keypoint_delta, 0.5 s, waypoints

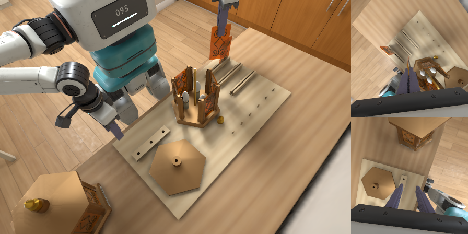R -255 567 296, 0 100 0, -79 0 62, 44. L 129 468 647, 0 100 0, 15 0 -99, 3. Base. Camera 781, -7 85 52, 100 8 0

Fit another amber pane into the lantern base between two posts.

R500500500500499500500499500 L422472447492500503508500493 B501500500
